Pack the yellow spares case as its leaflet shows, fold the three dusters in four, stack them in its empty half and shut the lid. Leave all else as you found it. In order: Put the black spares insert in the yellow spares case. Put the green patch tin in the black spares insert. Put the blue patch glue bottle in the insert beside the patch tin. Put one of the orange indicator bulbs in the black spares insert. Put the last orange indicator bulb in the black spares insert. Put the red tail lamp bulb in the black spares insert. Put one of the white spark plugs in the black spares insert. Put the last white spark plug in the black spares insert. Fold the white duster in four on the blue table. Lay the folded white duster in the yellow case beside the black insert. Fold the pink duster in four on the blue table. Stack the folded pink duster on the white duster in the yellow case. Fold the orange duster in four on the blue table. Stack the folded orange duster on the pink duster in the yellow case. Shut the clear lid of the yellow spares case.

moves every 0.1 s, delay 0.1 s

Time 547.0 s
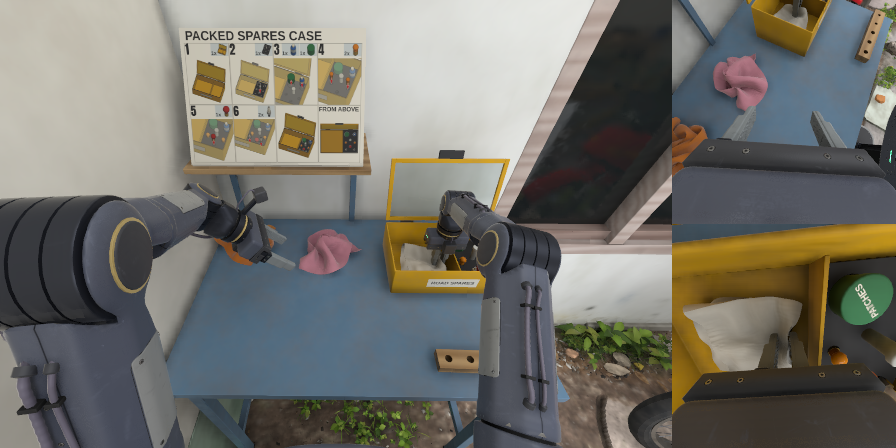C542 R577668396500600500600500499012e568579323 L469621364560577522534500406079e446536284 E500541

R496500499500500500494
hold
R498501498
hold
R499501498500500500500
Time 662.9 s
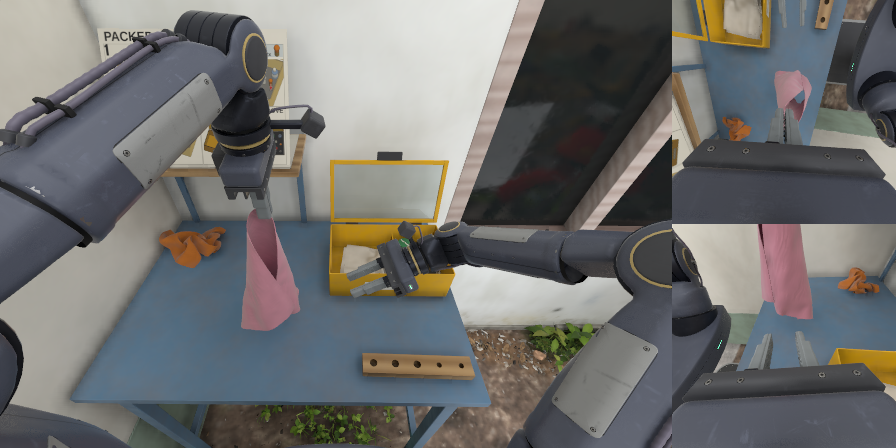C542 R505622342410541487485500599032e586552292 L469569338500599512499512401002e442530260 E500541

hold
hold
hold
hold
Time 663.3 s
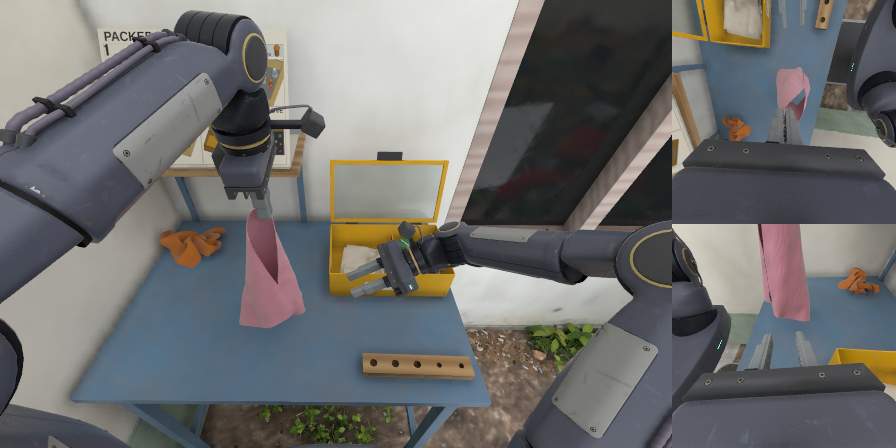C542 R505622342410541487485500599032e586552292 L469569338500599512499512401002e442530260 E500541

hold
hold
hold
hold
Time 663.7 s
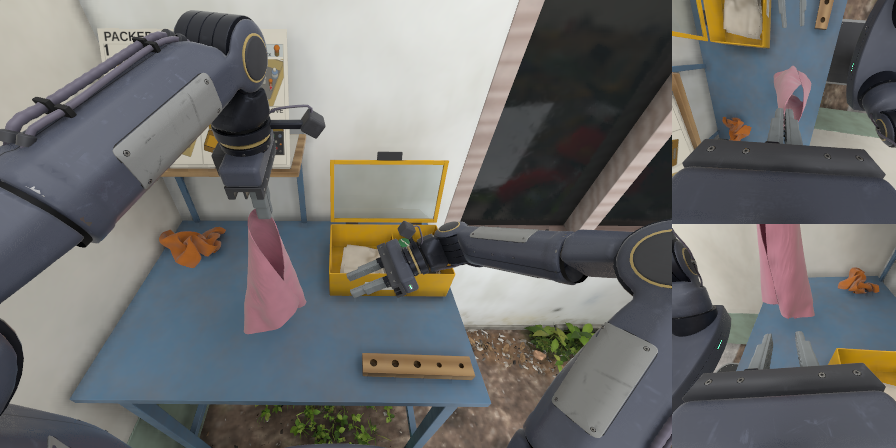C542 R505622342410541487485500599032e586552292 L469569338500599512499512401002e442530260 E500541

hold
hold
hold
hold
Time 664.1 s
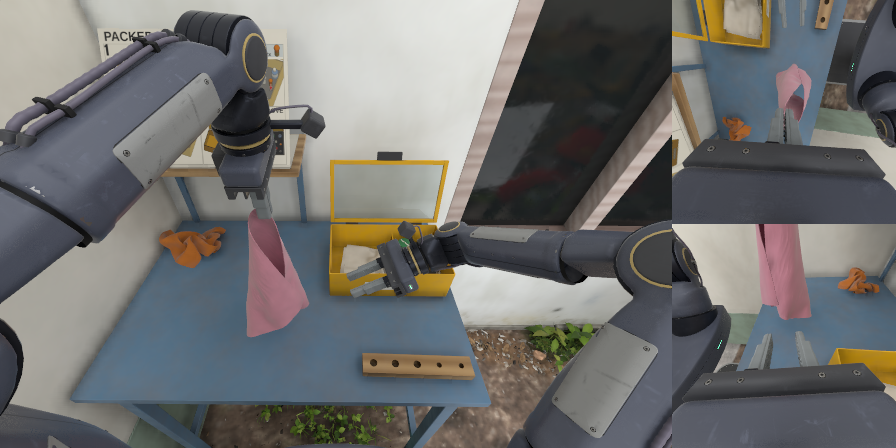C542 R505622342410541487485500599032e586552292 L469569338500599512499512401002e442530260 E500541

hold
hold
hold
hold
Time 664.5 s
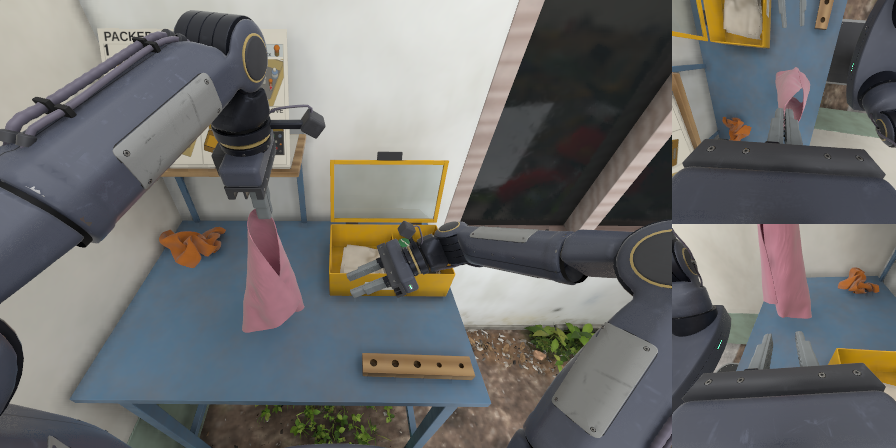C542 R505622342410541487485500599032e586552292 L469569338500599512499512401002e442530260 E500541

hold
hold
hold
hold
